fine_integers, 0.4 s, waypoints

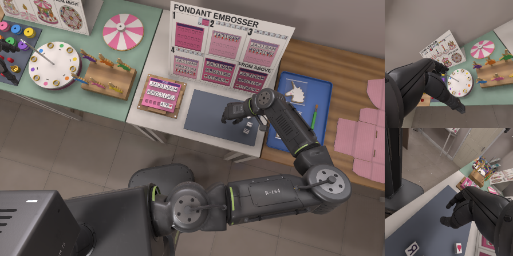R 305 -401 75, -14 5 -99, 25 97 1, 12, tips 12 22 104, 13 57 105, 5 37 62, -8 34 56, -18 33 50. L 510 204 350, 0 0 -100, -100 0 0, 81, tips 13 10 103, 18 -89 104, 3 -90 105, -11 -90 102, -24 -88 86. Base. Camera 140 -239 909, 20 -2 -98, -17 -99 -1
30452,-40104,7519,-3808,-29759,-474,1248,1237,2194,10431,1296,5747,10521,533,3658,6209,-806,3363,5563,-1758,3263,4985,51047,20359,34990,22205,-22207,-28,8060,1262,1034,10330,1775,-8905,10425,332,-8954,10525,-1056,-9011,10210,-2367,-8788,8574,0,0,0

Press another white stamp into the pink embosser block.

26717,-47103,4775,-9070,-27479,-1216,1154,1262,2265,10418,1290,5725,10516,530,3683,6180,-813,3350,5509,-1738,3264,4997,51031,20359,34994,22218,-22209,-18,8060,1262,1034,10330,1776,-8905,10425,332,-8954,10525,-1056,-9011,10210,-2367,-8788,8574,13,5,3
